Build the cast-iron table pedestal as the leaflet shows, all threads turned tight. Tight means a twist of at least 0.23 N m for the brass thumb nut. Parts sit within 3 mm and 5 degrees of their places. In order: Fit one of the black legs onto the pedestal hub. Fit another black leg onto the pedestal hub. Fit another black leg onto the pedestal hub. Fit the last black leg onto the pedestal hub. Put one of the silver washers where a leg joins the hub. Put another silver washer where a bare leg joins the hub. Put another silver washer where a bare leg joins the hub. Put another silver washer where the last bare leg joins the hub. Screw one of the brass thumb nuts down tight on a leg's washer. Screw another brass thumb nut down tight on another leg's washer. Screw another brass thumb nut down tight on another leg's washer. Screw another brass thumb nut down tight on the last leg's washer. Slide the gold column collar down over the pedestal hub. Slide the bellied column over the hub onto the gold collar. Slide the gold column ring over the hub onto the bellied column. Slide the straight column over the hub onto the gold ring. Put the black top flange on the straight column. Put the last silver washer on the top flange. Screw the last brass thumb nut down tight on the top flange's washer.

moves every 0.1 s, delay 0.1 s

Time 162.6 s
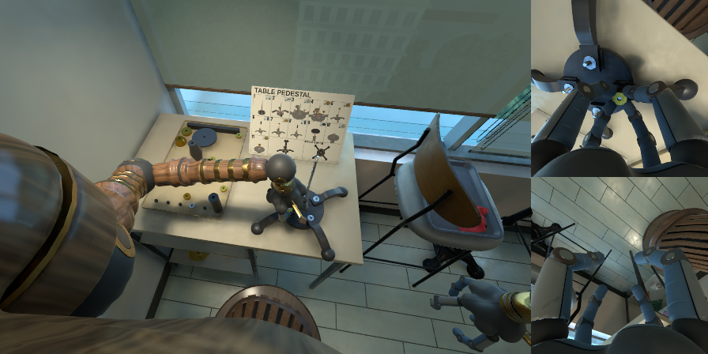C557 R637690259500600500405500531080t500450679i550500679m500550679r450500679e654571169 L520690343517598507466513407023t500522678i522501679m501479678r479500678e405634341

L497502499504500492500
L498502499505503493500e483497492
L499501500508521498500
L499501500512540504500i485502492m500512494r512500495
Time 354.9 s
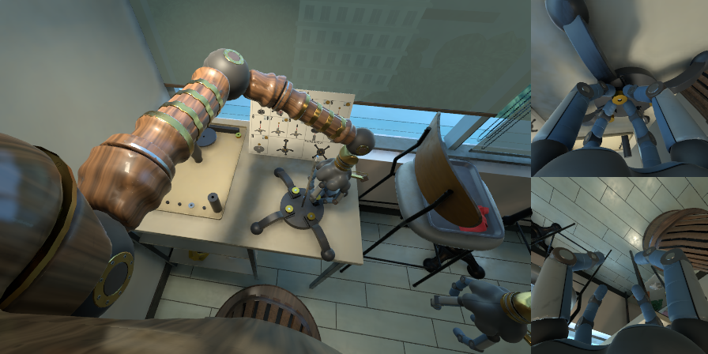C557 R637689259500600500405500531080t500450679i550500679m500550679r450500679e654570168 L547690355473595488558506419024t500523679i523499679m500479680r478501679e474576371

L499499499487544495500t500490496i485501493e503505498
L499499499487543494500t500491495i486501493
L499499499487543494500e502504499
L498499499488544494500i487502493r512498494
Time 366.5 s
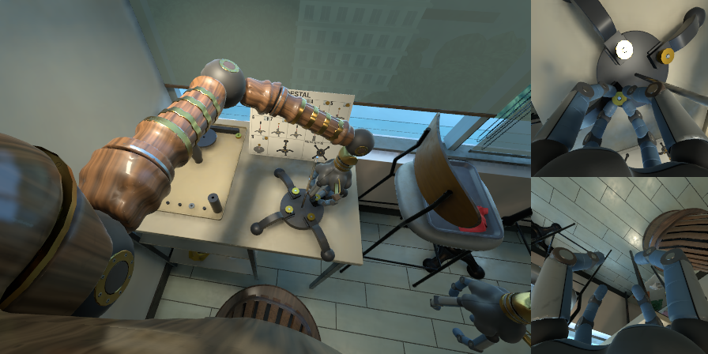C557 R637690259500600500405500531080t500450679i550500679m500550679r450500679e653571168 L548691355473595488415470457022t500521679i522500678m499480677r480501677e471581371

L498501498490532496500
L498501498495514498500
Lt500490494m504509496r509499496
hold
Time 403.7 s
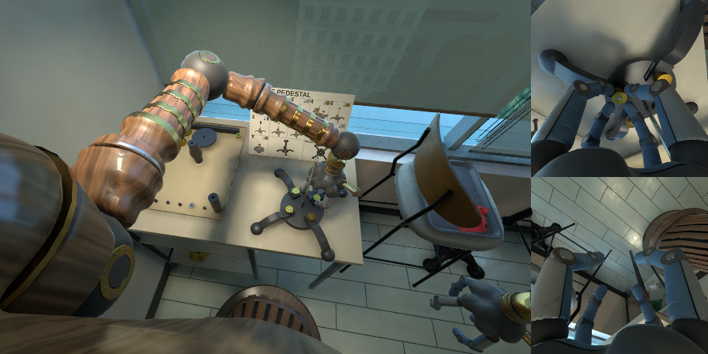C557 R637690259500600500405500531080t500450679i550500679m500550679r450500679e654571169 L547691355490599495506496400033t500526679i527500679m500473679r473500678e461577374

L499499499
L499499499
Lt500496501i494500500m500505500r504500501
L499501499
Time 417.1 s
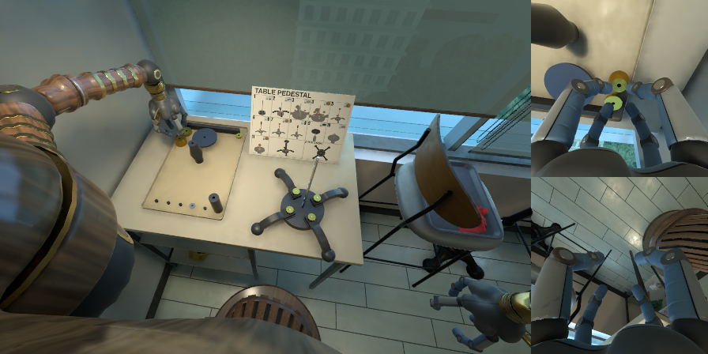C557 R637690259500600500405500531080t500450679i550500679m500550679r450500679e655571169 L394686439500600500431500428040t500530679i530499679m500470679r470500679e368579345

L501519498
L501522499
L500519499
L500515498e505508502
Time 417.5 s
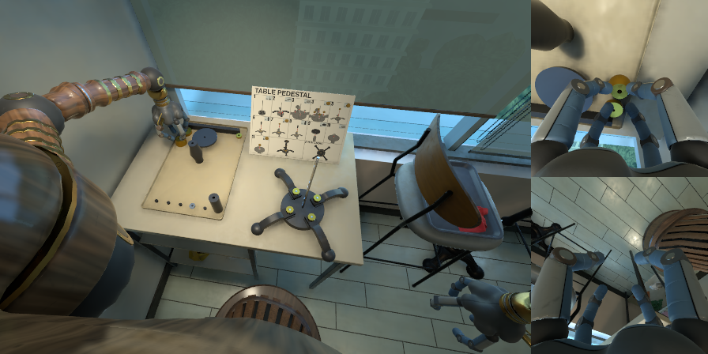C557 R638690259500600500405500531080t500450679i550500679m500550679r450500679e655571169 L395693439500600500431500428040t500530679i530499679m500470679r470500679e370584345

L500510497501500500500e503504503
L501505492
L501501486
L501499483
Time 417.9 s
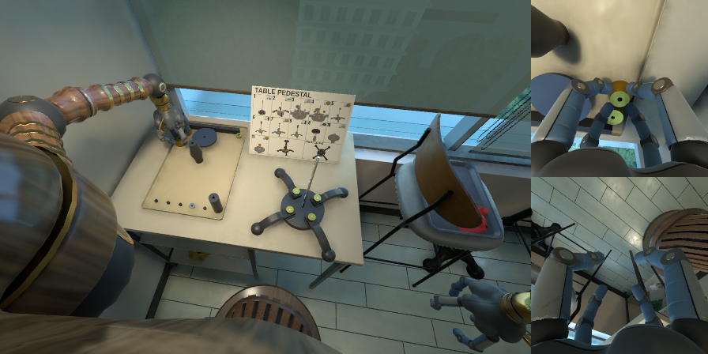C557 R637690259500600500405500531080t500450679i550500679m500550679r450500679e655571168 L395697437500600501431500428041t500530679i530499679m500470679r469500679e370585344

L501499481
L501500480r503501499
L501500481r504501499
L500500481m501502499
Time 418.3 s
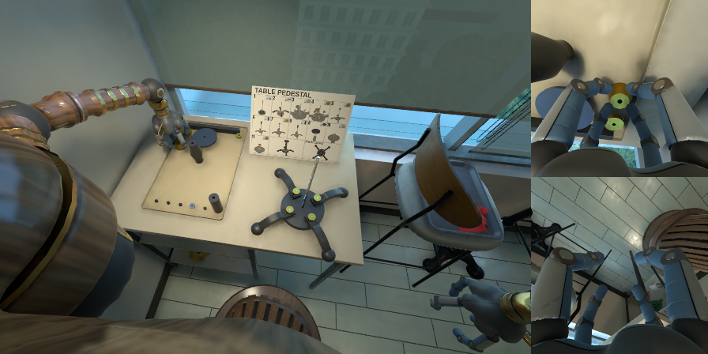C557 R637690259500600500405500531080t500450679i550500679m500550679r450500679e655571168 L396697430500600501431501428042t500530679i530499679m500468680r467500680e364584339

L501500481m501503499r504501499e492495492
L501500481r505501499
L501500482m501504498r505501498
L501500482m500504498
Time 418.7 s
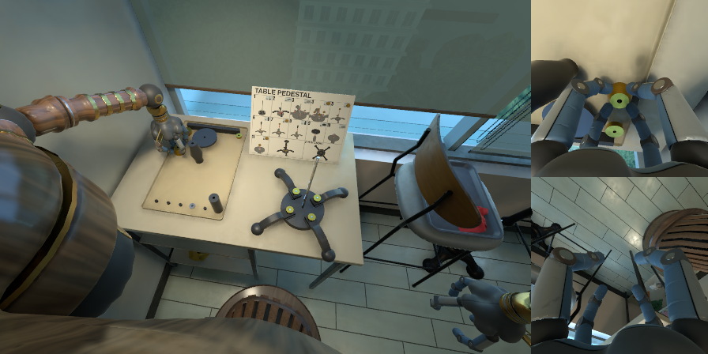C557 R638690259500600500405500531080t500450679i550500679m500550679r450500679e655571169 L396697422500600501431501428042t500530679i530499679m500468680r469500680e360583335

L501500481
L501499482
L500498484r504499499
L500493490
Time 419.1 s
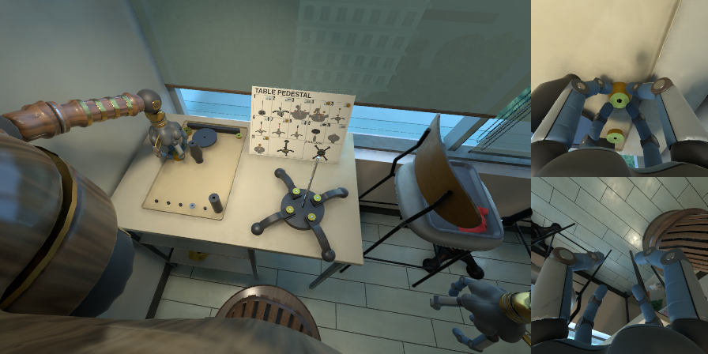C557 R638690259500600500405500531080t500450679i550500679m500550679r450500679e655571169 L396697415500600501431501428041t500530679i530499679m501469679r470501679e356582330

L500489495m499504499e498491500
L501491499
L500495500m500500501r499500500
Lm500498501r497500501
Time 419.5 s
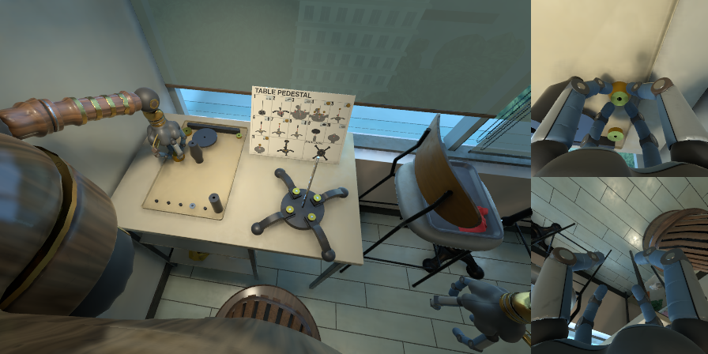C557 R638690259500600500405500531080t500450679i550500679m500550679r450500679e655571169 L397694413500600501431501428038t500530679i530499679m500473678r473500678e354579328

Lm500497501
hold
Lr499500500
L501499499
L501500499
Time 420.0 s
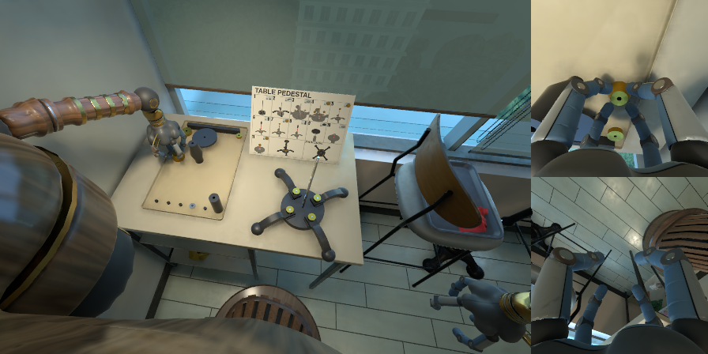C557 R638690259500600500405500531080t500450679i550500679m500550679r450500679e655571169 L396694413500600501431501428041t500530679i530499679m500470679r470500679e354579328

L501500499
hold
hold
L500490499
L500481499
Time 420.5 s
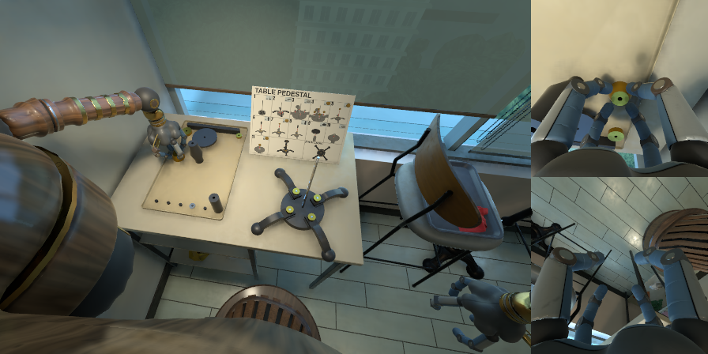C557 R638690259500600500405500531080t500450679i550500679m500550679r450500679e655571169 L397694413500600501431501428041t500530679i530499679m500470679r470500679e354579328

L499478499
L500481498
L500489499
hold
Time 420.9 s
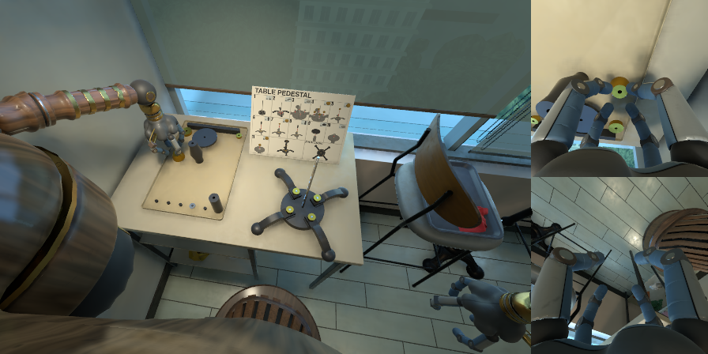C557 R638690259500600500405500531080t500450679i550500679m500550679r450500679e655571169 L397686413500600501431501428041t500530679i530499679m500470679r470500679e353575327

hold
hold
hold
Le500509498
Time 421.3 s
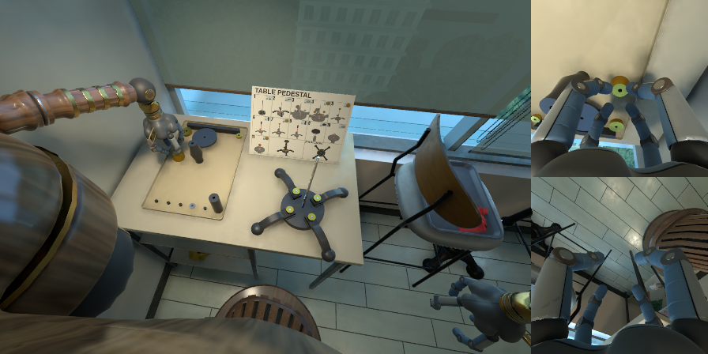C557 R638690259500600500405500531080t500450679i550500679m500550679r450500679e655571169 L397685413500600501431501428041t500530679i530499679m500470679r470500679e353575327

Le499522493
Le499529490
Le501530491
Le503531492
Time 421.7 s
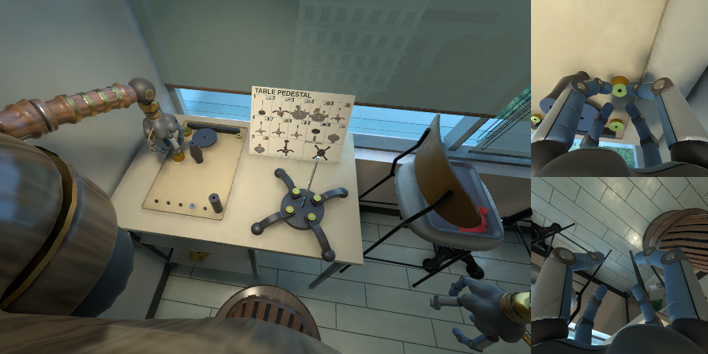C557 R638690259500600500405500531080t500450679i550500679m500550679r450500679e655571169 L397685413500600500431501428041t500530679i530499679m500470679r470500679e352582324

Le504530492
Le505529493
Le506529492
Le508529493
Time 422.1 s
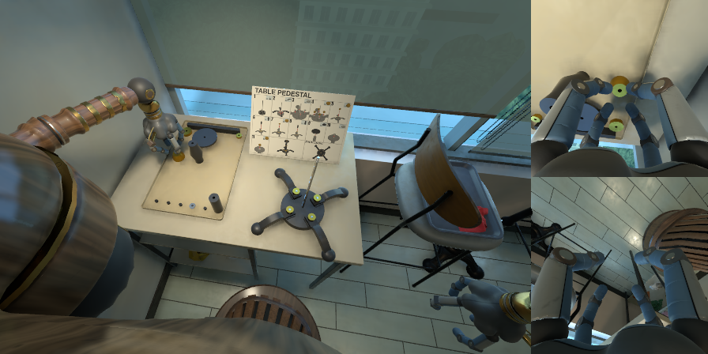C557 R638690259500600500405500531080t500450679i550500679m500550679r450500679e655571169 L397685413501600500431501428041t500530679i530499679m500470679r470500679e353595320

Le510529494
Le511528495
Le512528496
Le513527496
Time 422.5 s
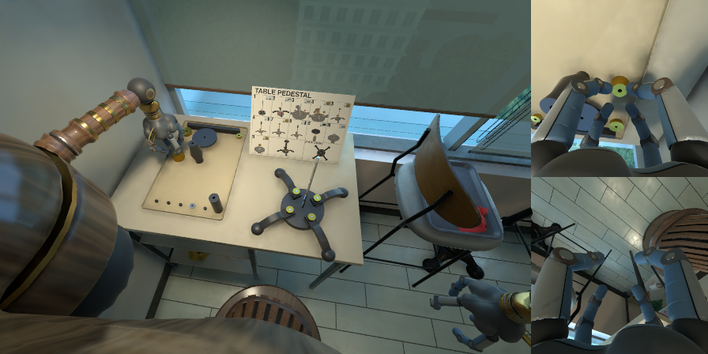C557 R638690259500600500405500531080t500450679i550500679m500550679r450500679e655571169 L397685413501600500431501428041t500530679i530499679m500470679r470500679e357608317

Le509518498
hold
hold
hold
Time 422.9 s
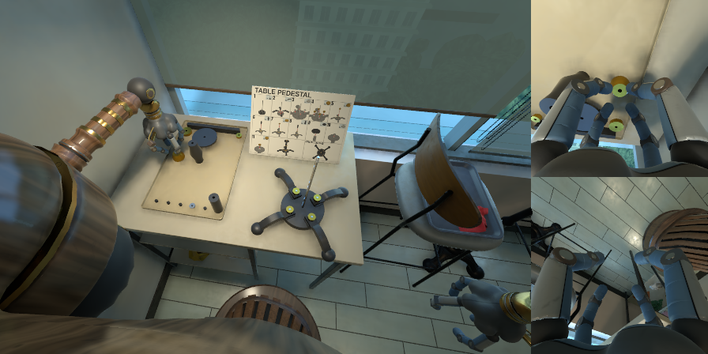C557 R638690259500600500405500531080t500450679i550500679m500550679r450500679e655571169 L397685413500600501431501428041t500530679i530499679m500470679r470500679e360615315

L500499500500509500500t500505500i505501500m500496500r495500500
L500500502500517500500t500510500i510501500m500490500r490500500
L499509502500515500500t500511500i512500500m500488500r488500500
L499517501500510500500
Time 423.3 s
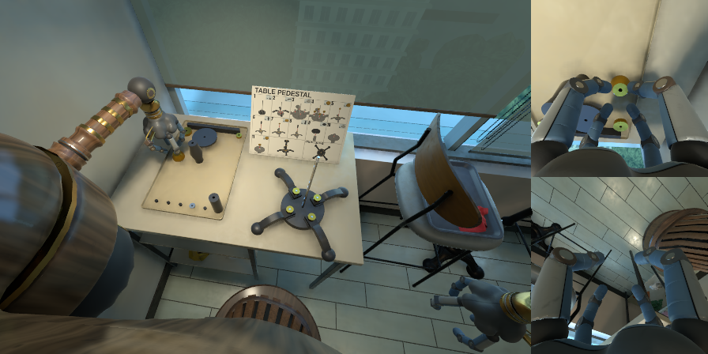C557 R638690259500600500405500531080t500450679i550500679m500550679r450500679e655571169 L397685414500600500422500437050t500535679i534500679m500466679r466500679e360614316

L500512499500505500500
L500503499
hold
hold
L500510503
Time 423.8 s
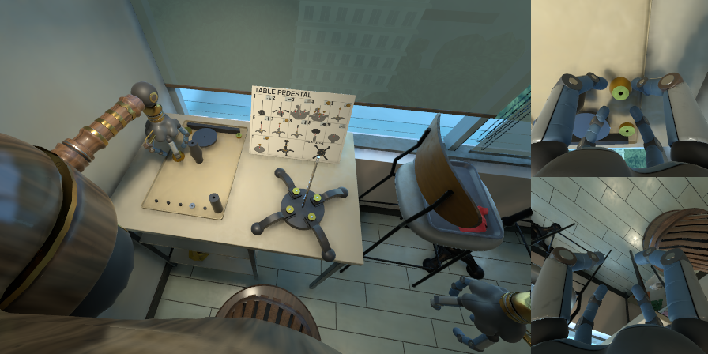C557 R638690259500600500405500531080t500450679i550500679m500550679r450500679e655571169 L397690414500600500417500445066t500542679i543500679m500457679r457500679e361615316

L499521506
L500525505500500501500
L500523503
L500518501
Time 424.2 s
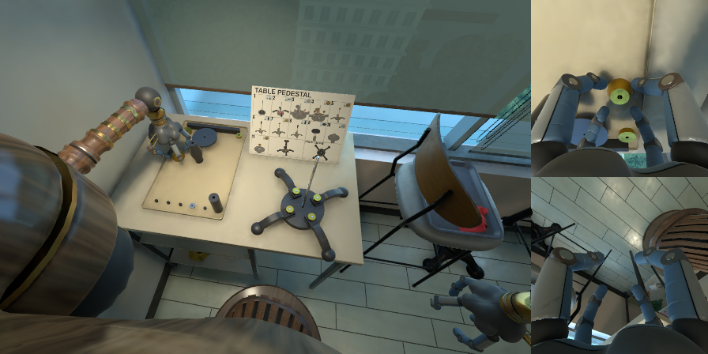C557 R638690259500600500405500531080t500450679i550500679m500550679r450500679e655571169 L397698417500600500417500445066t500542679i543500679m500457679r457500679e364618318

L500512499e503502501
hold
L499502499
L499502499
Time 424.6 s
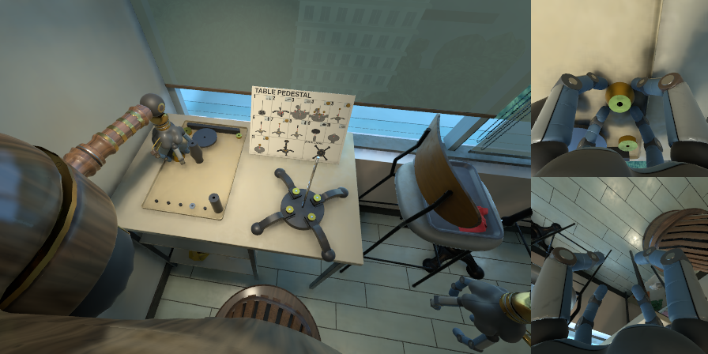C557 R638690259500600500405500531080t500450679i550500679m500550679r450500679e655571169 L397703417500600500417500445066t500542679i543500679m499457679r457500679e365619319

Lm501500500
Lt500497500i497500500m501503500r503500500
Lt500491500i491500500m501508500r508500500
Lt500487500i488500500m500512500r512500500
Lt500496500i487500500m500512500r512500500
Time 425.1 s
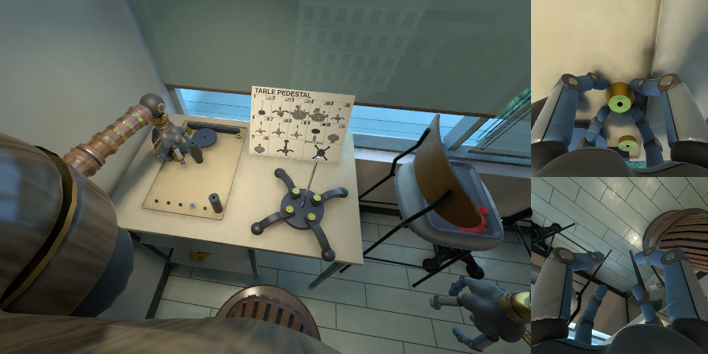C557 R637690259500600500405500531080t500450679i550500679m500550679r450500679e655571169 L397703417500600500417500445060t500539679i542500679m500459679r460500679e365619319

Lt500493496i488501495m500508496r509500496
Lt500485491i482500489m499520488r520500488
Lt500477488i473500484m499528483r529500483
Lt500479489i474500486
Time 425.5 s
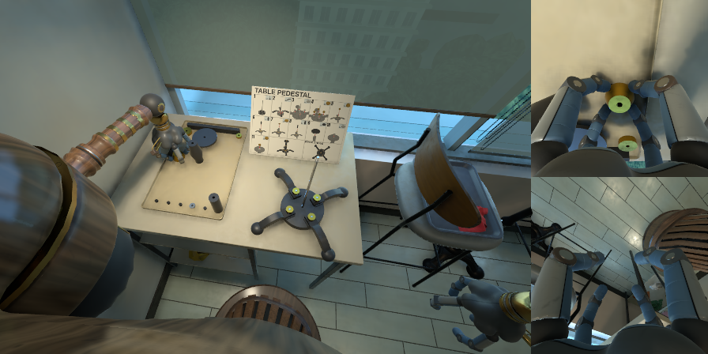C557 R638690260500600500405500531080t500450679i550500679m500550679r450500679e655571169 L396703417500600500417500444051t500535679i535500678m501465678r465500678e365619319

L500499500t500480490
L500493500i475500487
L500483500m498527486
L502465504
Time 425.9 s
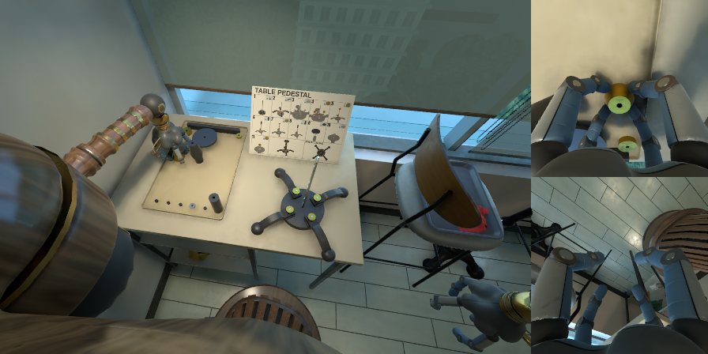C557 R638690259500600500405500531080t500450679i550500679m500550679r450500679e655571169 L397703417499600500417499445049t500534678i535500677m500465677r466500678e365619319

L504449509
L507440515e496472520
L508438520e499467526
L509437522e503466528
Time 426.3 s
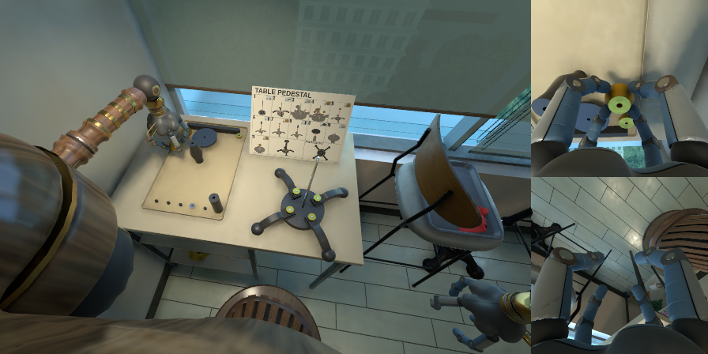C557 R638690259500600500405500531080t500450679i550500679m500550679r450500679e655571169 L398684421499600500417500445049t500534678i535499677m500465677r466500678e363611323

L509437522e506466529
L509437522e507466527
L510437522e510465528
L512437521500499500500e512464527
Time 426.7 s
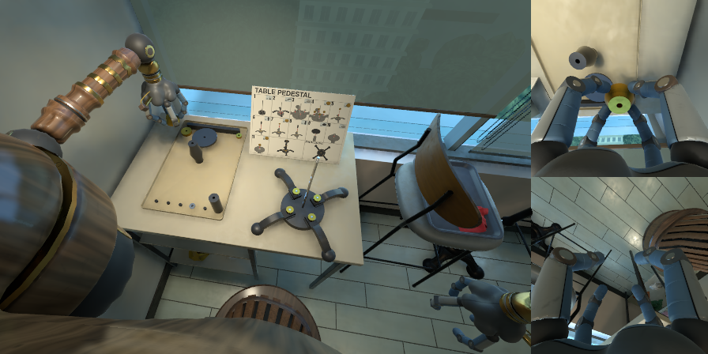C557 R638690259500600500405500531080t500450679i550500679m500550679r450500679e655571168 L402657431499600500417499445049t500534678i535499677m500465677r466500678e364596334

L514438519e514464526
L521440516500498500500e517467525
L530443511500497500500i476501488m497527486r528501485e518464524
L540449504500496500500e514453519
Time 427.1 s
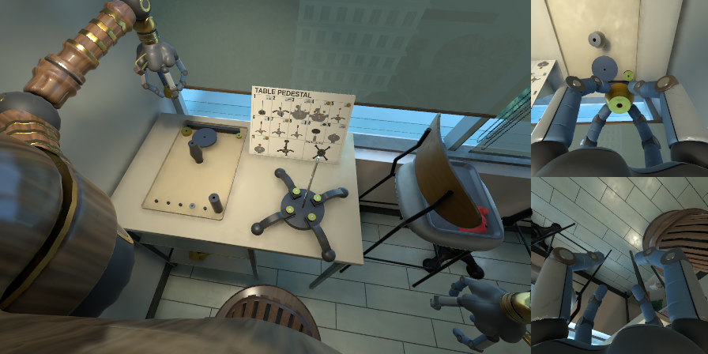C557 R638690259500600500405500531080t500450679i550500679m500550679r450500679e655571168 L409630440500600500418500443049t500534678i535499677m500465677r465500678e370581346

L548456498501495500500e513449516
Re501501502 L555468490501493500500e514455513
L559479483500492499500e516471512
L560488478500492499500e518489513
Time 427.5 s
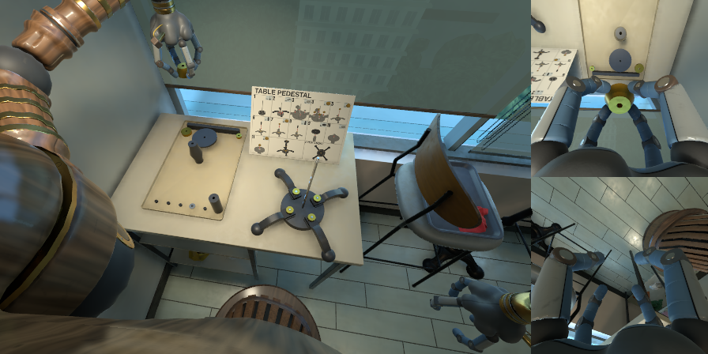C557 R637690259500600500405500531080t500450679i550500679m500550679r450500679e655571168 L430612440499600501423500436049t500534678i535499677m499465677r465501678e376561352

L561494476500492499500e522499516
L561497475499492499500e522501515
L560500474499492499500e525501516
L560499474500492499500e527501516
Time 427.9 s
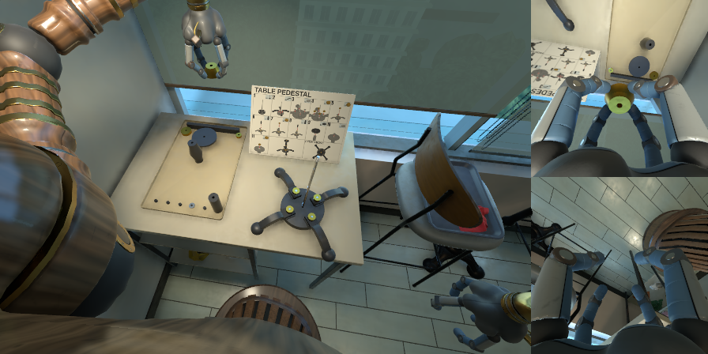C557 R637690259500600500405500531080t500450679i550500679m500550679r450500679e654571168 L456609430499600500432500427049t500534678i535499677m499465677r465501678e383558358

L560499473500492499500e532503518
L559497471500492499500e531500516
L557499468499492499500e532500515
L554499465499493499500e532500514
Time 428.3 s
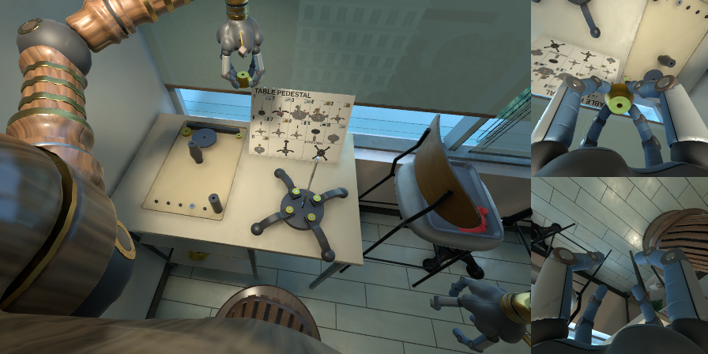C557 R637690259500600500405500531080t500450679i550500679m500550679r450500679e654571168 L483609419499600501441500419049t500534678i535499677m499465677r465501678e396558365

L552498461500493499500e533500513
L547498456500493499500e531500511
L542499451500493500500t499480490i477501489r529500484e528499509
L536498447500493499500e523500507
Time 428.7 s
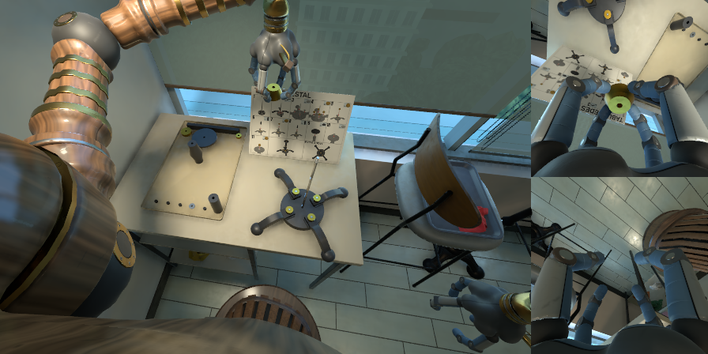C557 R637690259500600500405500531080t500450679i550500679m500550679r450500679e654571168 L507609402499600500451500413049t500534678i535499677m499465677r465501678e409557370

L530498442499494499500e522501506
L525499441499494499500e520499505
L523499443499495499500e523498505
L521500447499496500500e526499505
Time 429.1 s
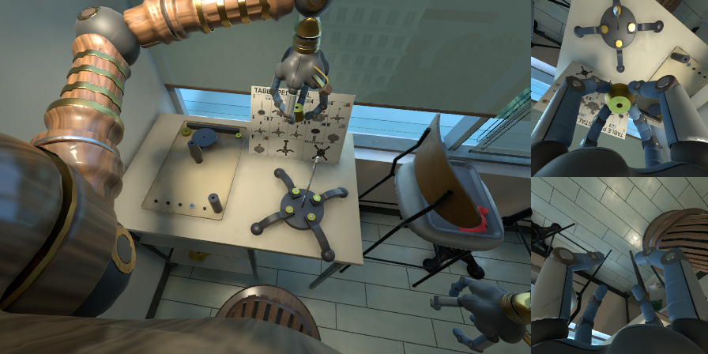C557 R637690259500600500405500531080t500450679i550500679m500550679r450500679e654571168 L521609378500600501460501408049t500534678i535499677m499465677r465501678e419556373

L518502453e525502505
L513505466499499499500e518503503
L507506479
L501504490
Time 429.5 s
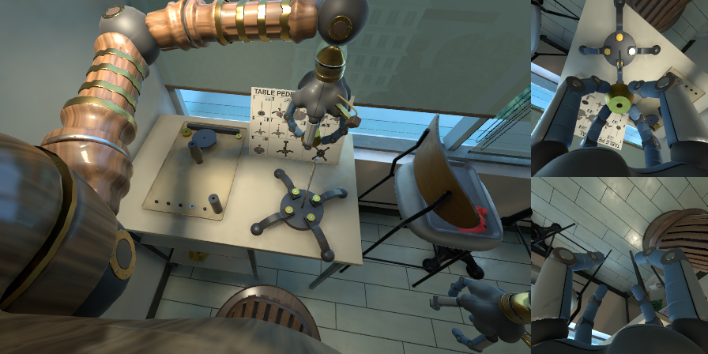C557 R637691259500600500405500531080t500450679i550500679m500550679r450500679e654571169 L530611358500600501464501407049t500534678i535499677m499465677r466501678e428556375

L499499497
Lt499479490i478502490r530500483
hold
hold
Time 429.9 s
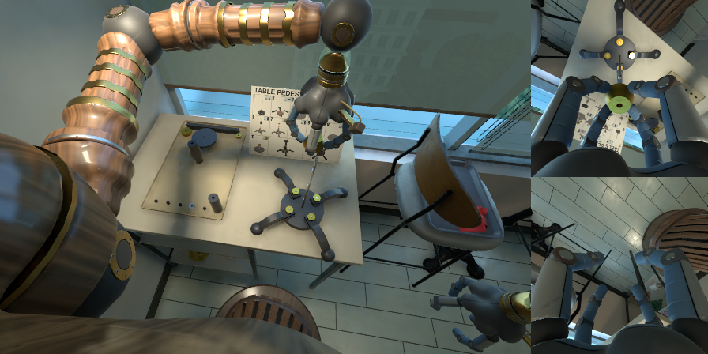C557 R637690259500600500405500531080t500450679i550500679m500550679r450500679e654571168 L531612355500600500464500407049t500534678i535499677m499465677r466500678e429556375

hold
L498498499
L497498499
hold
hold
